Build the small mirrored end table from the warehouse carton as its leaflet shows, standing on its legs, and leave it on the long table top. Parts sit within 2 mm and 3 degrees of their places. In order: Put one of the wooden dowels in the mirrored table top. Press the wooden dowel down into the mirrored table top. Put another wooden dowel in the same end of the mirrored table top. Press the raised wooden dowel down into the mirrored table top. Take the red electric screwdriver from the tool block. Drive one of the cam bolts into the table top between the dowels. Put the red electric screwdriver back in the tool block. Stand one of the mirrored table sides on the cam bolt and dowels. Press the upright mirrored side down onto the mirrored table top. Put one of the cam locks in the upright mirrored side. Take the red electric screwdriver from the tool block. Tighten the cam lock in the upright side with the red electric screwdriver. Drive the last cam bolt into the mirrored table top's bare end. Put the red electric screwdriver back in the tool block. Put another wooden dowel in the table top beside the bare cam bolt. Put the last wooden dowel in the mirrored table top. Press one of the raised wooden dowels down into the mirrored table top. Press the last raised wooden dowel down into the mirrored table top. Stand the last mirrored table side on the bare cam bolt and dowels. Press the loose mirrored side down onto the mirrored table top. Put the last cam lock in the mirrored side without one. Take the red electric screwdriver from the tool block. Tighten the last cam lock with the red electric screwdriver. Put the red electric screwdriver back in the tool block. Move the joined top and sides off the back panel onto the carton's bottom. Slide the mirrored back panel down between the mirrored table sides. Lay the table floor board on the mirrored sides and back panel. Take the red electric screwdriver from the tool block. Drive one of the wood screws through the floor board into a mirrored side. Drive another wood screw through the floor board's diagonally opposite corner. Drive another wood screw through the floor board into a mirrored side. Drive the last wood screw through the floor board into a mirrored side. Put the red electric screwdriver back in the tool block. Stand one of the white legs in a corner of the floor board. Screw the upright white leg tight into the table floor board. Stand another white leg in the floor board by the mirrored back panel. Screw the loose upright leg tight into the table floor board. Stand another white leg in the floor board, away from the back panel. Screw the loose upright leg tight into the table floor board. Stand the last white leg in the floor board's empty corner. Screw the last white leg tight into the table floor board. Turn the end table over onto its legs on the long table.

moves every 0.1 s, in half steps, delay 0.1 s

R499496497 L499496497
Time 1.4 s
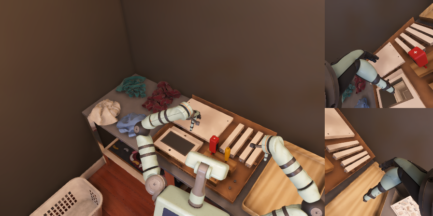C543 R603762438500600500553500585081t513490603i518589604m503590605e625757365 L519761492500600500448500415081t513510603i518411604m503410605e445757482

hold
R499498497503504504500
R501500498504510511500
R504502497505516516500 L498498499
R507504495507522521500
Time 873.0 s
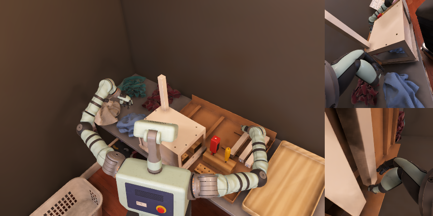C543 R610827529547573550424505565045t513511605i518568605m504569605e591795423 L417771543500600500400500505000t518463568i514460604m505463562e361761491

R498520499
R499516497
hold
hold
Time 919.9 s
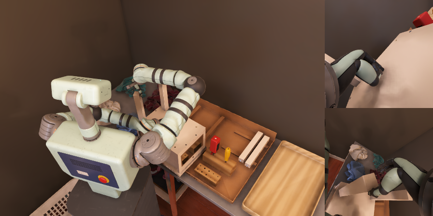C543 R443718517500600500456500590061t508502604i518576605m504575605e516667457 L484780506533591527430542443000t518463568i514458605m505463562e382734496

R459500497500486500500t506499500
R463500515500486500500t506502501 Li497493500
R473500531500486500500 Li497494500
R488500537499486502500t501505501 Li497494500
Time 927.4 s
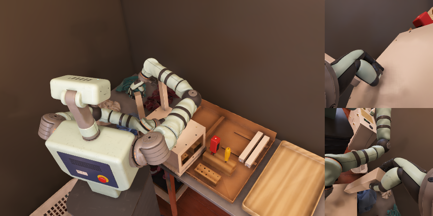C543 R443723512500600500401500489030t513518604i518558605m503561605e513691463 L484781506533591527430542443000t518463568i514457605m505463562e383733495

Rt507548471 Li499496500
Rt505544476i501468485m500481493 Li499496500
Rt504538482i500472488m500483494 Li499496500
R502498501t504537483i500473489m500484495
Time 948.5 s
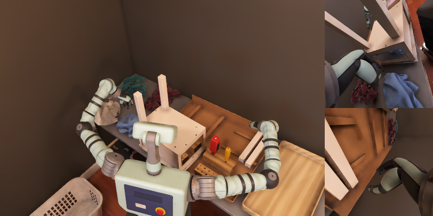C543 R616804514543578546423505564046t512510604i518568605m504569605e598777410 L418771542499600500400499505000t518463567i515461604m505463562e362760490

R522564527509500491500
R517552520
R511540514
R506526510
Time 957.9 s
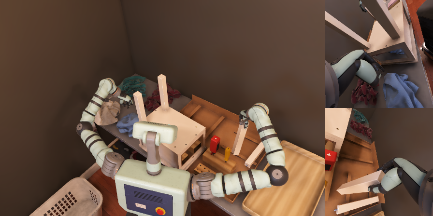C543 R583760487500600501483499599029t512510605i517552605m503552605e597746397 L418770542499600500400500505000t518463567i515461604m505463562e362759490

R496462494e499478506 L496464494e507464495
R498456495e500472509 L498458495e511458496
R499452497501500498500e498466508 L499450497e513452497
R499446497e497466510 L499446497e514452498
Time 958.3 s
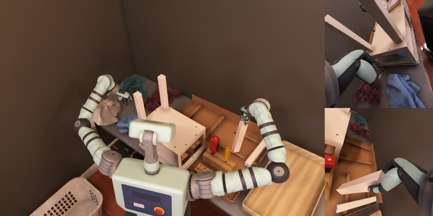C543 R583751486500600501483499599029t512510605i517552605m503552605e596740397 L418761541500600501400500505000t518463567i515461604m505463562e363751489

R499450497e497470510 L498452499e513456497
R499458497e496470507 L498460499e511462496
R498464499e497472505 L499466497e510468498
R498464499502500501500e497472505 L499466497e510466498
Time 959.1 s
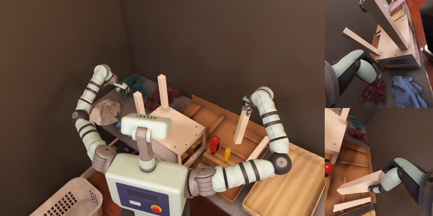C543 R583733486500600502483498599029t512510605i517552605m503552605e595723397 L418742541500600501400500505000t518463567i515461604m505463562e366730486

R499460497e496466507 L499462497e511462496
R498456499e495462506 L498456499e513456497
R498456499e495462506 L498458499e513458497
R499460497e495464506 L499462497e511462496
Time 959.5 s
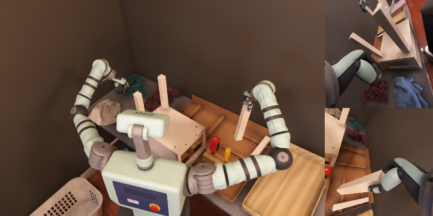C543 R583725486500600502483498599029t512510605i517552605m503552605e594716397 L418735541500600501400500505000t518463567i515461604m505463562e368723485

R499458497t502514498m501497499e495462506 L499458497e511458496
R496458498e495462506 L498458499e513460497
R498456499e495460506 L499458497e512458499
R499458497e495462506 L499462497e510460498
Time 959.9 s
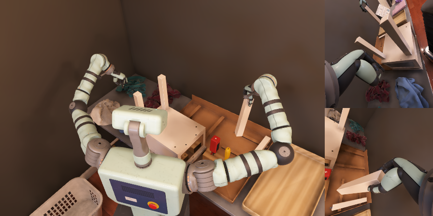C543 R583717486500600502483498599029t513510605i518552605m504552605e593708398 L418726542500600501400500505000t518463567i515461604m505463562e370714484

R499462497e496466507 L499464497e510464498
R499458497498500499500e496462507 L498460499e512460499
R498454499e495456506 L498456499e512454499
R498454499e496456504 L499456497e512454499
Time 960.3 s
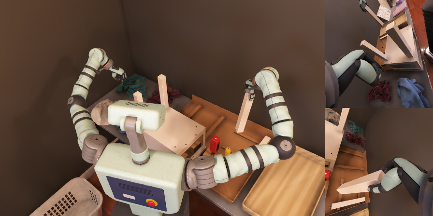C543 R583708486501600501483499599029t513510605i518552605m504552605e592699398 L418718542500600501400500505000t518463567i515461604m505463562e371705484

R496454498e496456504 L499456497500500500500e511456501
R497460496e497464505 L499462497e511462501
R499462497e497466505 L499462497e509464500
R500460500e497462505 L498460499500500500500e509462500
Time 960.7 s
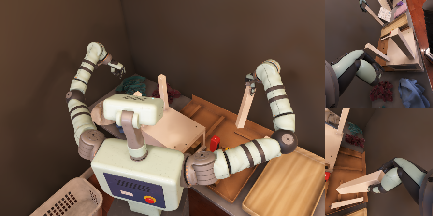C543 R583699486501600501483499599029t513510605i518552605m504552605e591688398 L418708542500600500400500505000t518463567i515461604m505463562e373693483

R498466499e498464504 L498468499e506466501
R499472497e500470500 L499476497e504472500
R499484497e499482502 L497486496e501484503
R497492496499500502500
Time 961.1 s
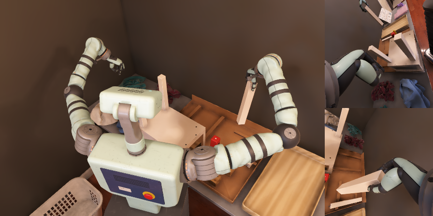C543 R583694487501600501483499599029t513510605i518552605m504552605e591682398 L418703542500600500400500505000t518463567i515461604m505463562e373688483

L499498497
hold
hold
hold
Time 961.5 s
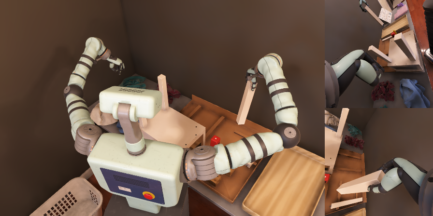C543 R583694487500600501483499599029t513510605i518552605m504552605e591681398 L418704542500600500400500505000t518463567i515461604m505463562e373688483

hold
hold
hold
hold
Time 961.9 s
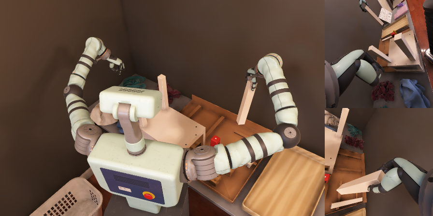C543 R583694486500600501483499599029t513510605i518552605m504552605e591681398 L418703542500600500400500505000t518463567i515461604m505463562e373687483

hold
R484498501500492500500t501518497i500489496m500496499 L504488484501496498500
R466504505503484499500t502530492i499481492m500492497 L511480470501488494500
R442510514504470497500t504540486i499475487m500488495 L524470452504480488500
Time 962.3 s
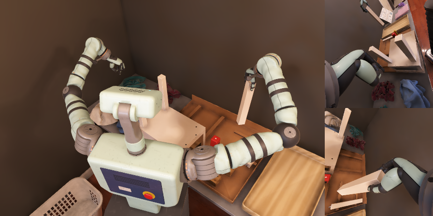C543 R581694487500600501479499598029t513511604i518552605m504552605e591682398 L419702540500600501400500502000t518463567i515461604m505463562e372688482

R420516518505458498500t504540486i499474487 L536464435506472483500
R407520521505452498500t504541484i500472486m500486494 L550468426506466479500
R402522523505448498500 L562474424506466479500
R403522525505446498500 L572482426506466479500
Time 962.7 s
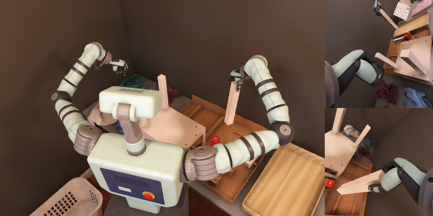C543 R563699492501600505449496586027t513512604i517552605m502552605e590686405 L429696527512599507403513480000t518463567i515461604m505463562e359690475

R404524526507448499500 L578492429505464476500
R405524524507448499500 L579502430505464476500
R403522524505446498500 L579510430506466479500e499506502
R402522523506448496500 L576522433505470480500
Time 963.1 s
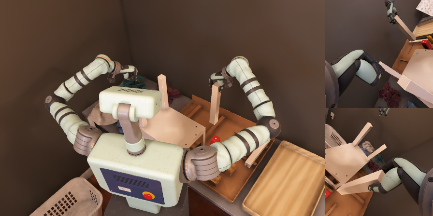C543 R542705498500600510419494558027t513512604i517552605m502552605e584693418 L446696512523596517415528456000t518463567i515461604m505463562e354689470

R406524523507450499500 L573536438504474482500
R421522519505458498500 L568550449504480487500
R440526513505468498500 L564564460503488490500e549562536
R466526505503482499500 L557574470
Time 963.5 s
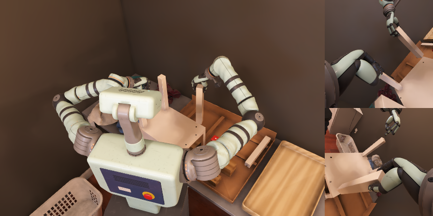C543 R522713504498599514403494524027t513512604i517552605m502552605e572700434 L464708500530592525428539442000t518463567i515461604m505463562e363698477

R487524500502492501500 L552582481501498498500
R497520496 L545590491
R500510496 L538592499
L533594505
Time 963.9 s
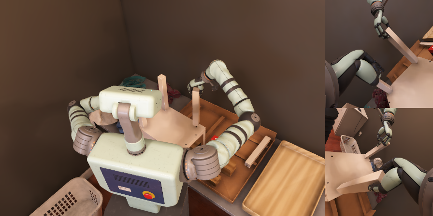C543 R520717504497599514402494520027t513512604i517552605m502552605e571702434 L473725499531592525429540442000t518463567i515461604m505463562e370710479

L528596512
L526596515
L524596519
L521596521
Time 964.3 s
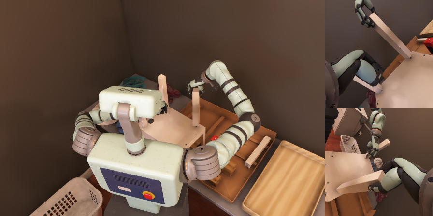C543 R520718504497599514402494520027t513512604i517552605m502552605e571703434 L480747502531592525429540442000t518463567i515461604m505463562e376727476

L518594522
Rt503541485m502486494 L515584519
L509572513
L503556508
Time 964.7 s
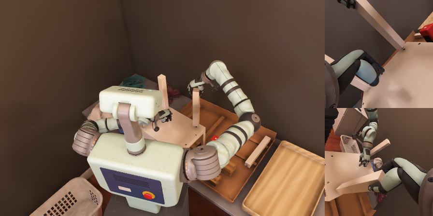C543 R520718504497599514402494520027t513512604i517552605m502552606e571703434 L485767506531592525429540442000t518463567i515461604m505463562e381738471

L498540504
L497526501501500498500e503508495
L498516499
hold
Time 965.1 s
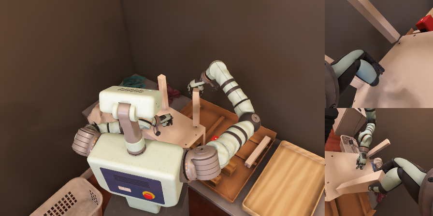C543 R520718504497599514402494520027t513512604i517552605m502552606e571703434 L485776507532591526429541442000t518463567i515461604m505463562e382742468

hold
hold
L499498497
hold
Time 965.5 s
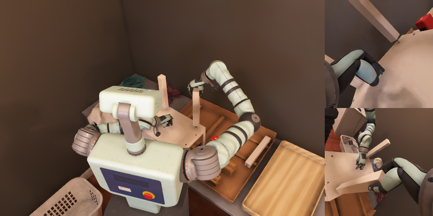C543 R520718504497599514402494520027t513512604i517552605m502552606e571703434 L485777507532591526429541442000t518463567i515461604m505463562e382742467

hold
hold
R499498497 L498504499
R501502498 L498510499502500501500
R501502498t502541485m502485494 L498512499
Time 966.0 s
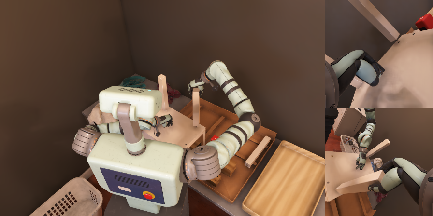C543 R520718504497599514402494520027t513512604i517552605m502552606e571703434 L485777507532591526429541442000t518463567i515461604m505463562e382743467

R499500497 L498514499
R499498497 L498512499
L499510497
L499514497
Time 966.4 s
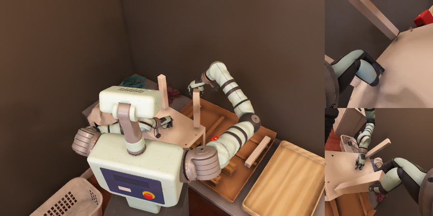C543 R520719504497599514402494520028t510512604i517552605m503552607e571704434 L485780507531591526429541442000t518463567i515461604m505463562e382744466

L500516500i500498501
L500516500
Rt506541484m501484492
hold
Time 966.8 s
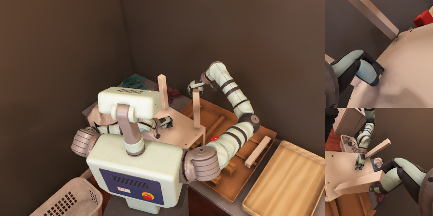C543 R520719504497599514402494520028t509512604i517551605m503553607e571704434 L484780507532591527429542443000t518463568i514459605m505463562e382744466

Li500501500
Rt507541484
hold
Rt508542485i499474487
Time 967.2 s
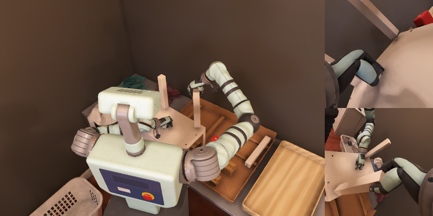C543 R520719504497599514402494520027t509512604i517551605m506552606e571704434 L484780507532591527430542443000t518463568i514459605m505463562e382745466

hold
Rt509542484
hold
R501498503
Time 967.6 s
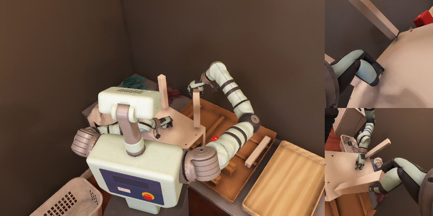C543 R520719504497599514402494520028t511511604i518551605m506552606e571704434 L484780507532591527430542443000t518463568i514459605m505463562e382745466

R503496504
R504496502
hold
hold
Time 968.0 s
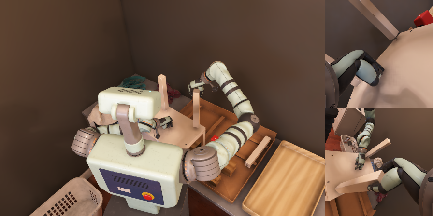C543 R520719505497599514402494520028t515511604i517551606m506551606e571704435 L484780507532591527430542443000t518463568i514459605m505463562e382745466

hold
R498498499501500498500
R497500496504500497500
Li500499500
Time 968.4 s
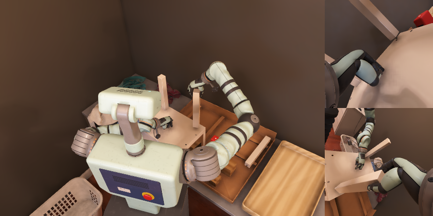C543 R520719504498599515402495520027t515511604i517551606m506551606e571704434 L484780507532591527430542443000t518463568i514460605m505463562e382745466

hold
L502516501
Li500498501
hold
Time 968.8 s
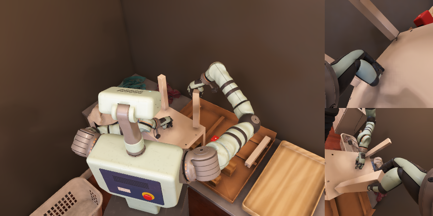C543 R520719504498599516402495520027t515511604i517551606m506551606e571704434 L485780507532591527430542443000t518463567i515460604m505463562e382745466

R500496500
Li500499500
hold
Li500500499
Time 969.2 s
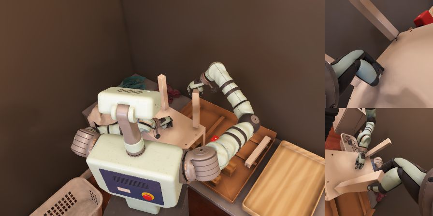C543 R520719504498599516402495520027t515511604i517551606m506551606e571704434 L484780507532591527430542443000t518463568i514459605m505463562e382745466

Li500503498
R502498501 Li500501499
R502498501
Li500502500
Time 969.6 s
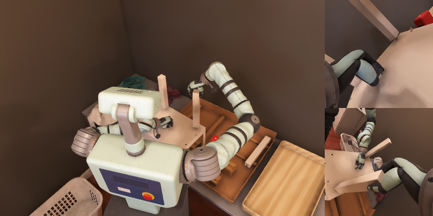C543 R520719504498599516402495520027t515511604i517551606m506551606e571704434 L485780507532591527430542443000t518463568i514459604m505463562e382745466

Rt502542484m498486493
hold
hold
R503498504 Li500502499
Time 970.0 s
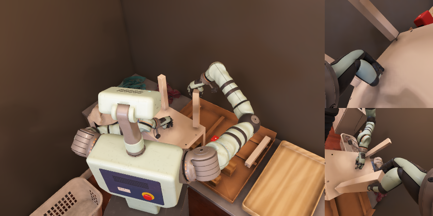C543 R520719504498599516402495520027t514511604i517551606m503551606e571704434 L485780507532591527430542443000t518463568i514459605m505463562e382744466

R502498505 Li500503499
R500496504
R501496503
R502498501 Li501504499
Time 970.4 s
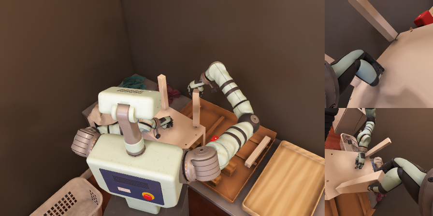C543 R520719505498599516402495520027t514511604i517551606m502551606e570704435 L485780507532591527430542443000t518463568i514459605m505463562e382744466

R502502501 Li500503499
R500502500
R500502500 Li500502499
R500502500 Li500501500
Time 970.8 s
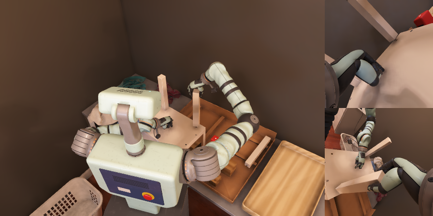C543 R520720505498599516402495520027t514511604i517551606m502551606e570704435 L485780507532591527430542443000t518463567i515460604m505463562e382745466

hold
R503502499
Rt502542484m502487494 Li500501500
R502502501
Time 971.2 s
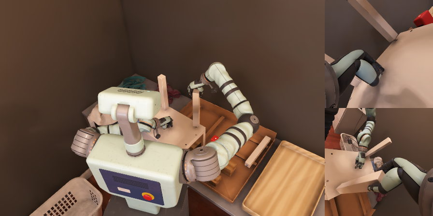C543 R520720505498599516402495520027t514511604i517551606m502551606e570705435 L484780507532591527430542443000t518463568i514459605m505463562e382745466

hold
Li500502499
hold
hold
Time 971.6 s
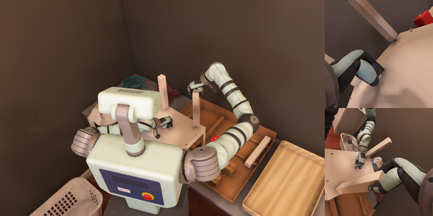C543 R520720505498599516402495520027t513511604i517551606m503551606e570705435 L484780507532591527430542443000t518463568i514459605m505463562e382745466

Li500502500
R504500502 Li500501500
R504498502 Li500502499
R502496501 Li500503499
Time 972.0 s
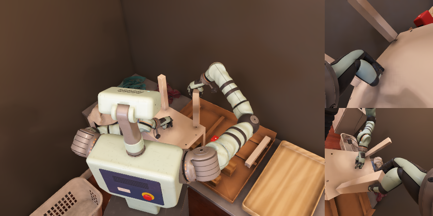C543 R520720505498599516402495520027t513511604i517551606m503551606e570705435 L484780507532591527430542443000t518463568i514459605m505463562e382745466

hold
R501494498 Li501504499
hold
R501496498
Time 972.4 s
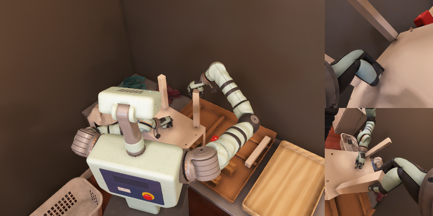C543 R520720505498599516402495520027t512511604i517551606m503551606e571704435 L485780507532591527430542443000t518463568i515460605m505463562e382745466

R501496498
R502496496
hold
R501498498
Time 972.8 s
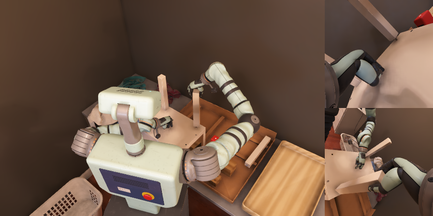C543 R520720504498599516402495520027t512511604i517551606m503551606e571704434 L485780507532591527430542443000t518463568i515460605m505463562e382744466

R501498498
R501496498 Li500502499
R501496498
hold
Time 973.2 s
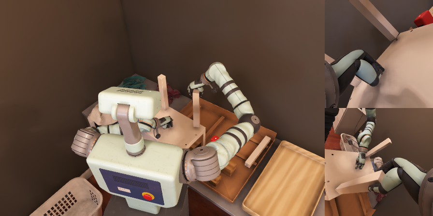C543 R520720504498599516402495520027t512511604i517551606m503551606e571704434 L485780507532591527430542443000t518463568i514460605m505463562e382744466

hold
L500518500i500502500
hold
Li500503499
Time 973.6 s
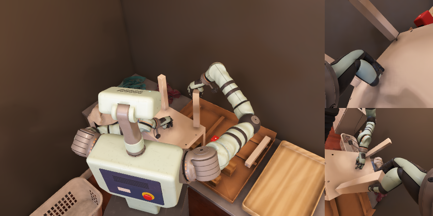C543 R520720504498599516402495520027t512511604i517551606m503551606e571704434 L485780507532591527430542443000t518463568i514460605m505463562e382745466

R498496499 Li500502499
hold
Rm501486493 Li500502499
Li500503499
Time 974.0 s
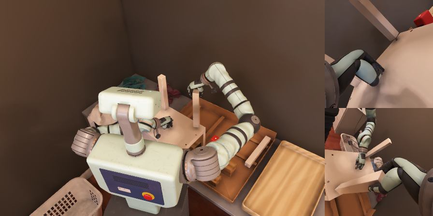C543 R520720504498599516402495520027t512511604i517551606m503551606e571704434 L485780507532591527430542443000t518463567i515461604m505463562e382745466

hold
hold
Li500501500
hold
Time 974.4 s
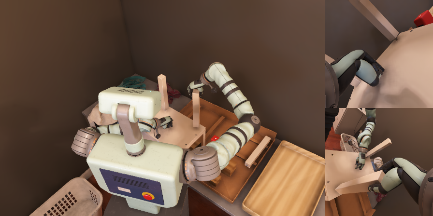C543 R520720504498599516402495520027t512511604i517551606m503551606e571704434 L485780507532591527430542443000t518463568i514460604m505463562e382745466

R502498501 Li500501500
hold
hold
hold
Li500501500
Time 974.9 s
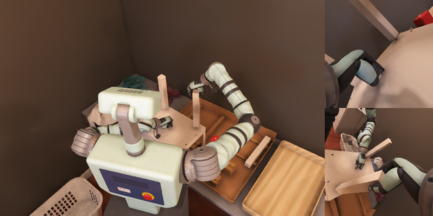C543 R520720504498599516402495520027t512511604i517551606m503551606e571704434 L485780507532591527430542443000t518463568i514460605m505463562e382745466

R500496500
R499496502
R499498502
hold
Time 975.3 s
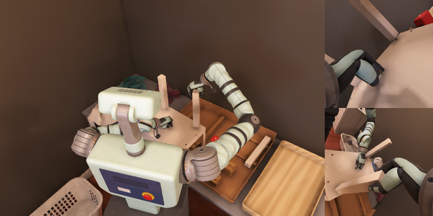C543 R519720504498599516402495520027t512511604i517551606m503551606e571704434 L484780507532591527430542443000t518463568i514459605m505463562e382745466

Li500502499
R500498500
R500500500
R502502501 Li500501500
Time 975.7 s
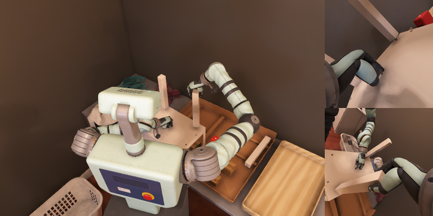C543 R519720504498599516402495520027t512511604i517551606m503551606e571704434 L485780507532591527430542443000t518463568i514459605m505463562e382745466

R502502501
hold
R502500501 Li500503499
R502500501
